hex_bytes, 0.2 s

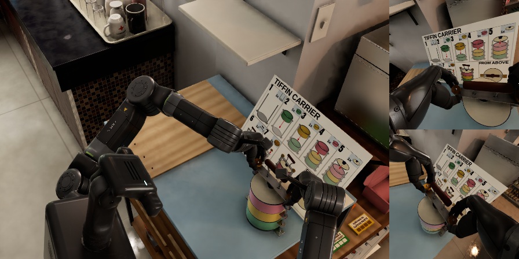R 273 890 592, -26 96 14, 46 0 89, 21, tips 15 28 125, 24 61 126, 7 66 126, -10 40 66, -21 39 59. L 193 892 713, 26 96 -13, -46 0 -89, 22, tips 15 -29 124, 24 -66 125, 6 -66 125, -10 -40 66, -21 -39 60. Base. Camera 1088, 1 73 69, 100 -1 0

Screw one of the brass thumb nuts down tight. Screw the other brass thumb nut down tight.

800800800800800800F7280687E7DB7F87E77ED7F57BE7ED8017FF7DA8028067E0800800800800800800F2780779E7E87F98487F280184B7F08008007D88028017E1800800800
